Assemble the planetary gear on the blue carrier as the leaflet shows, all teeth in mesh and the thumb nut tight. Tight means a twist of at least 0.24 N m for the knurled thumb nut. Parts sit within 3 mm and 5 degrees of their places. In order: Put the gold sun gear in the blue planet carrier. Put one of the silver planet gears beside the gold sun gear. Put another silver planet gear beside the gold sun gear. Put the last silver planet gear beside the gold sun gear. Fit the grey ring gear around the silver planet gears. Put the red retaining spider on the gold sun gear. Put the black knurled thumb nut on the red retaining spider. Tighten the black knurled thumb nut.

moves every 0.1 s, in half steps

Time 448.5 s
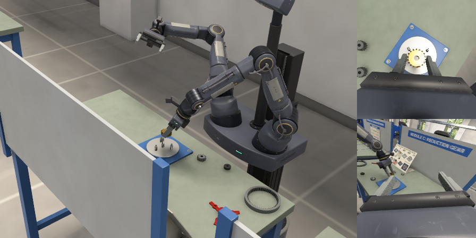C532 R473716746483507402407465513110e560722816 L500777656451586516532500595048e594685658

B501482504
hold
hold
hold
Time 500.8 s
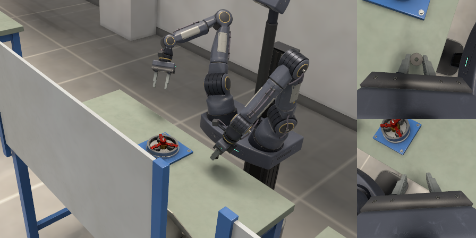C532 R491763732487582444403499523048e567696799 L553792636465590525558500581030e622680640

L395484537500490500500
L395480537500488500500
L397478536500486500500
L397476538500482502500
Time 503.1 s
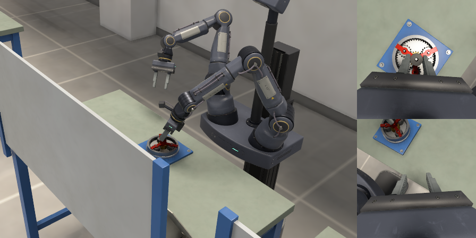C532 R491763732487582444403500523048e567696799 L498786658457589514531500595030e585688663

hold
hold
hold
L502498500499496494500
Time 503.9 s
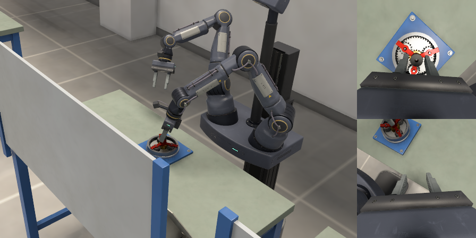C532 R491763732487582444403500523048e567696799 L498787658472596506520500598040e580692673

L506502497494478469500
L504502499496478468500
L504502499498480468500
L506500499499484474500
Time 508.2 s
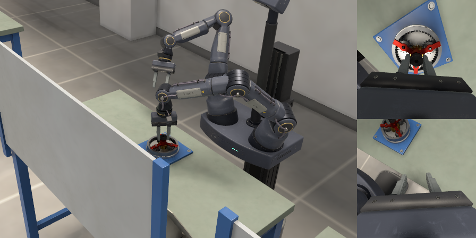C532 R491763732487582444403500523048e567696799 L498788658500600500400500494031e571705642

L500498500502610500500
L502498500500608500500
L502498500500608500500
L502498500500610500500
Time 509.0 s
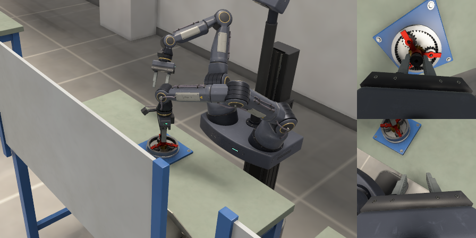C532 R491763732487582444403500523048e567696799 L498788658500600500494500600031e570712632

L502498500500572500509
L502498500500540500500
hold
L504500501502504500500
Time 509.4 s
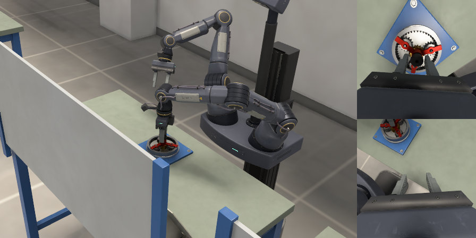C532 R491763732487582444403500523048e567696799 L498788658500600499521501598040e570713631

hold
hold
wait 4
L504498501
hold
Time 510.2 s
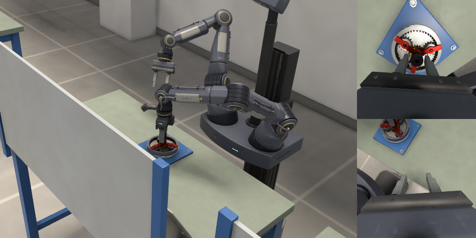C532 R491763732487582444403500523048e567696799 L498788658500600500521500598040e570713631

hold
hold
L502498500498456500500
L502498500498412500500
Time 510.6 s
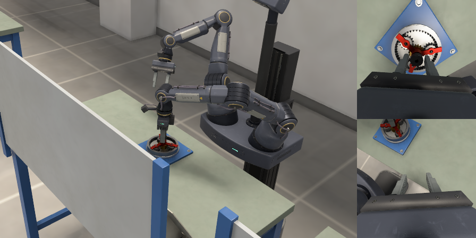C532 R491763732487582444403500523048e567696799 L498788658500600500501500600040e570713631

L502498502500392500500
L502498500500390500500
L502498500500390500500
L502498500500390502500
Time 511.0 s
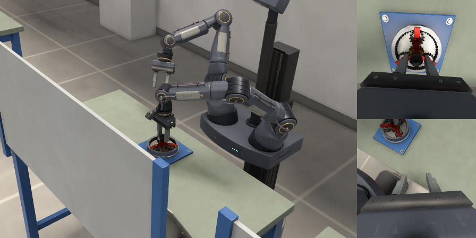C532 R491763732487582444403500523048e567696799 L498788658501600500429500571040e571709636

L504498499498390500500
L504498499498390500500
L502498502500392500500
L502498500500394500500
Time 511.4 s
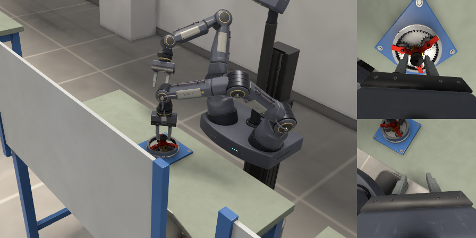C532 R491763732487582444403500523048e567696799 L498788658500600500400500499040e571705641

L502498500500392500500
L504498499500392500500
L504498501500392500500
L502498500498392500500
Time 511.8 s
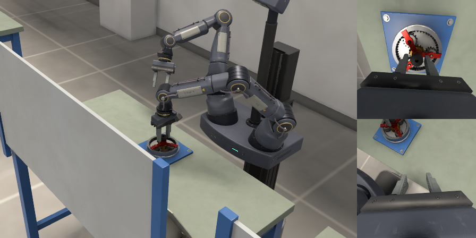C532 R491763732487582444403500523048e567696799 L499788658501600500430500428040e571703646

L502498500498392500500
L502498500500392500500
L504498499500392500500
L502500500500390500500
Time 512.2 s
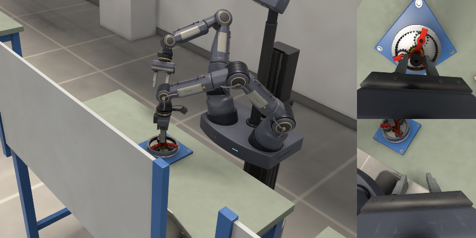C532 R491763732487582444403500523048e567696799 L498788658501600500491500400040e571701652

L502498502500390500500
L502498500500390502500
L504498499498392500500
L504498499498390500500
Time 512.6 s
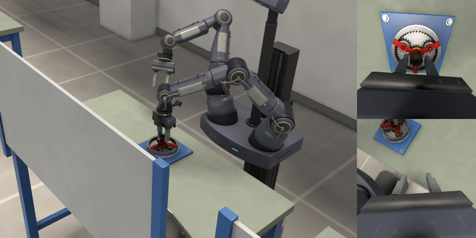C532 R491763732487582444403500523048e567696799 L499788658501600500572499430040e571700658

L502498502500388500500
L502500500500390500500
L502500500500390500500
L502498500500390500500
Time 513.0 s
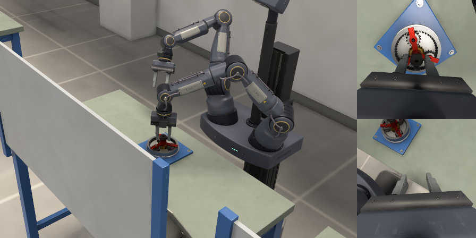C532 R491763732487582444403500523048e567696799 L498788658501600500600499503040e570700665

L504498499500392502500
L504498499498390500500
L502500502498390500500
L502500502500392500500
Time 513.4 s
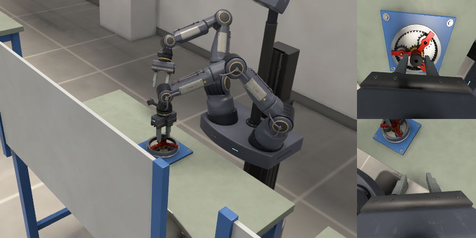C532 R491763732487582444403500523048e567696799 L498788658501600500568500573040e570700672

L502498500500392500500
L504498499500398500460
L502498500498418500500
L502498500498446500500
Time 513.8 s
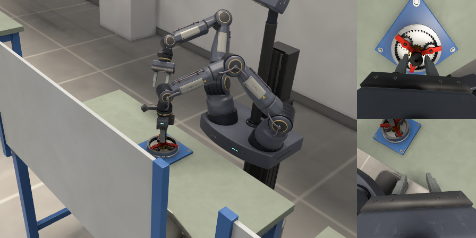C532 R491763732487582444403500523048e567696799 L498788658501600500509500600040e569702678

L502498500500470500500
L504498499500492502500
L504498501500508502500
L504498499500524500500
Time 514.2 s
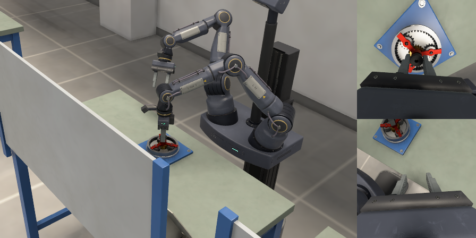C532 R491763732487582444403500523048e567696799 L498788658500600500505500600030e569702679

L504500499500558500500
L504500499500592500500
L504500499500608500500
L504500499500610500500
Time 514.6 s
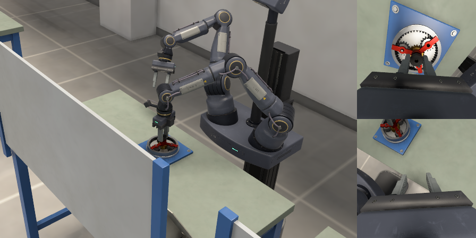C532 R491763732487582444403500523048e567696799 L498788658500600500564500577030e570700674

L504500499500610498500
L504500499500608500500
L504500499500608500500
L504500499500608498500
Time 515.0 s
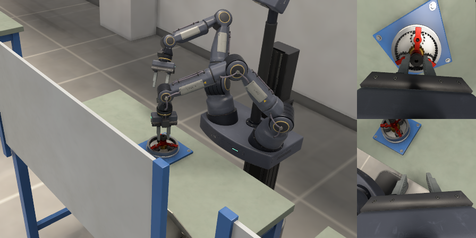C532 R491763732487582444403500523048e567696799 L498788658500600500598500519030e571699667

L504500499502612498500
L504500499502610498500
L502500500500608500500
L502500500500606500500
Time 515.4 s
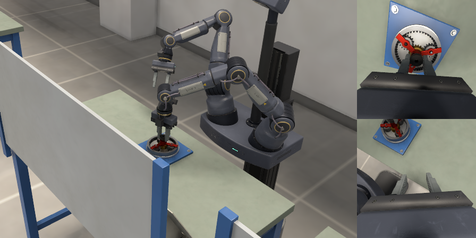C532 R491763732487582444403500523048e567696799 L498788658500600500576500435030e571699660

L502500500500610500500
L502500500500610500500
L502500500500610500500
L502500500500610500500
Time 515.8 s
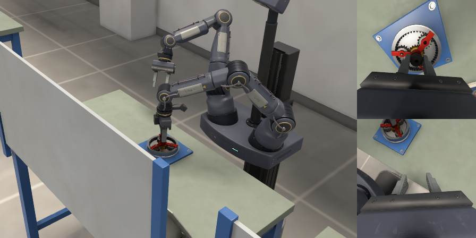C532 R491763732487582444403500523048e567696799 L498788658500600500507500400030e571700653

L502500500500610500500
L502500500500608500500
L502500500500608500500
L502500500500610500500
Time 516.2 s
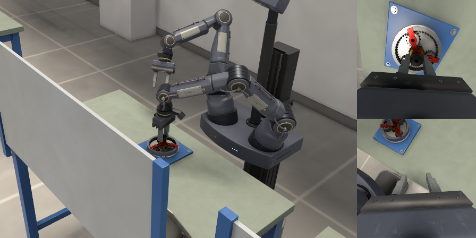C532 R491763732487582444403500523048e567696799 L498788658500600500442500419030e571702647

L502500502500608500500
L502500502500608500500
L502500502500610500500
L502500502500610500500
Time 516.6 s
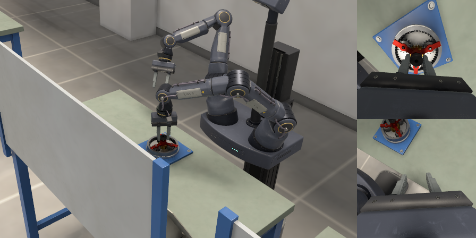C532 R491763732487582444403500523048e567696799 L498788658500600500400500494030e571705641

L502500502500610500500
L502500502500608500500
L504500501500608500500
L504500501500608500500
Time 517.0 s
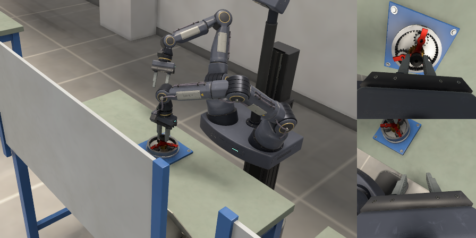C532 R491763732487582444403500523048e567696799 L498788658500600500425500566030e571708636

L504500501500610498500
L504500501500610498500
L504500501500610500500
L504500501500602500510
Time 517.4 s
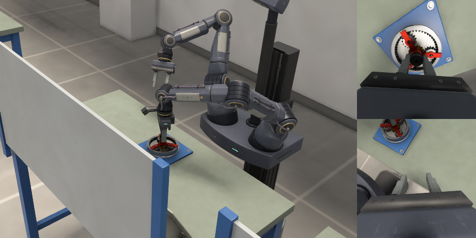C532 R491763732487582444403500523048e567696799 L498788658500600500494500600030e570712632

L504500499500572498500
L504498499500540498500
L504498499500516500500
hold
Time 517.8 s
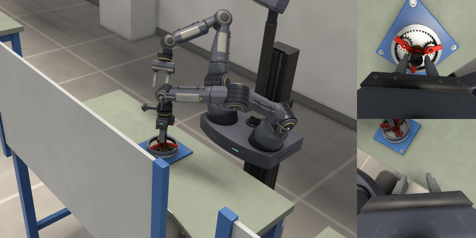C532 R491763732487582444403500523048e567696799 L499788658500600500521500598040e570713630

L502498500
hold
hold
hold
L502498500500456500500
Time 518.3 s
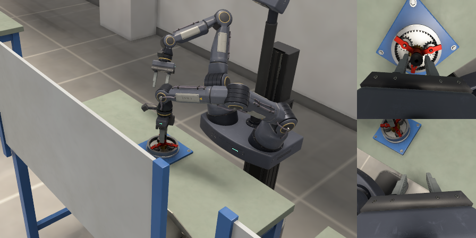C532 R491763732487582444403500523048e567696799 L498788658500600500521500598040e570713631

L502498500500412500500
L502498502500392500500
L504500501500392500500
L504498499500392500500
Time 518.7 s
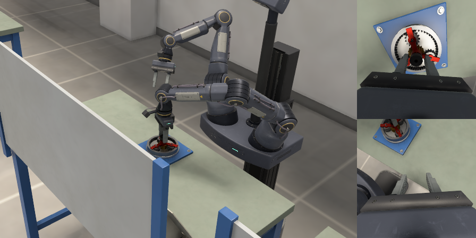C532 R491763732487582444403500523048e567696799 L498788658501600500453501589040e570710634

L502498500500390502500
L502498500498390500500
L502498502500390500500
L502498500500390500500
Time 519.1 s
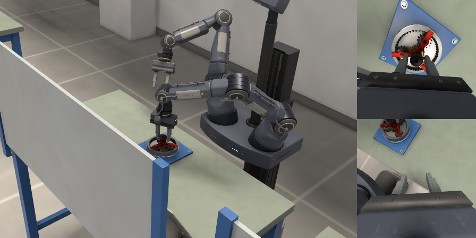C532 R491763732487582444403500523048e567696799 L498788658501600500407501538040e571707639

L504498499500392500500
L504498499498390500500
L502498502498392500500
L502498502500392500500
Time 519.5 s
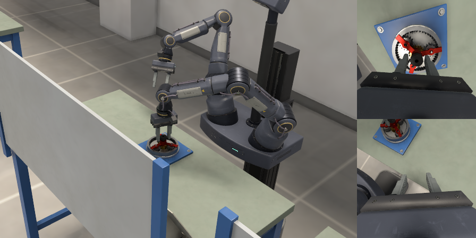C532 R491763732487582444403500523048e567696799 L499788658500600499413500452040e571704645

L502498500500392500500
L504498497500392500500
L502498500500392500500
L502498500500392500500
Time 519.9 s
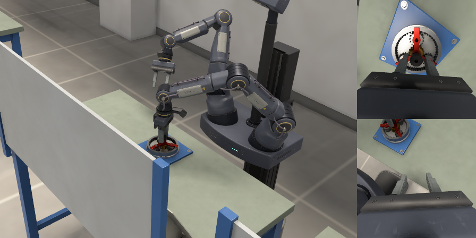C532 R491763732487582444403500523048e567696799 L499788658501600500472500404040e571702650

L502498502498390500500
L502498502498392500500
L504500499500390502500
L504500499500390502500
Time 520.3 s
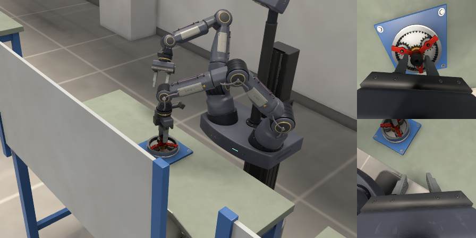C532 R491763732487582444403500523048e567696799 L498788658501600500540499408040e571700657

L504498499500392500500
L502498502500392500500
L502498500500392500500
L502500500500392500500
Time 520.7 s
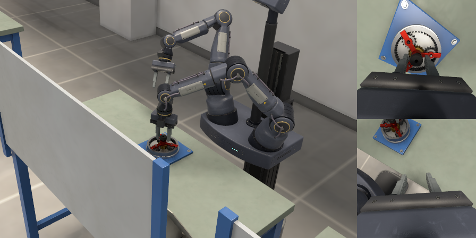C532 R491763732487582444403500523048e567696799 L499788658500600500593500464040e571699663

L502498500498390500500
L502498500498392500500
L502498500500390500500
L504500499500390500500
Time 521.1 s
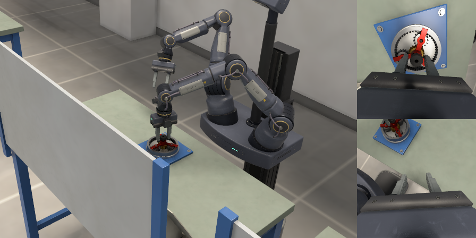C532 R491763732487582444403500523048e567696799 L498788658500600500591500541040e570700670

L504498499500390500500
L502498502498390502500
L502498500498396502460
L502500500500420500500
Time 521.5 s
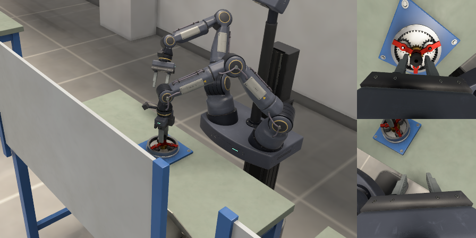C532 R491763732487582444403500523048e567696799 L498788658500600500527500596040e569701677

L502498500500444500500
L502498502500472500500
L504498499500492500500
L504500499500508500500
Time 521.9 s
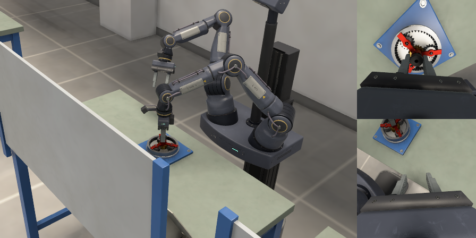C532 R491763732487582444403500523048e567696799 L498788658500600500501500600030e569702679

L504500499500526500500
L504500499500558500500
L504500499500590500500
L504500499500606500500
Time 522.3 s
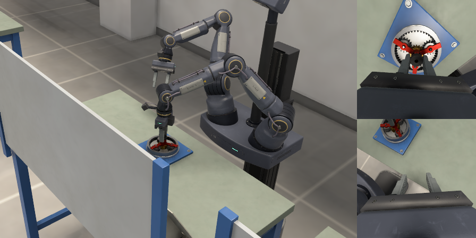C532 R491763732487582444403500523048e567696799 L498788658500600500529500596030e569701676

L504500499500610500500
L504500499500610500500
L504500499500610500500
L504500499500610500500
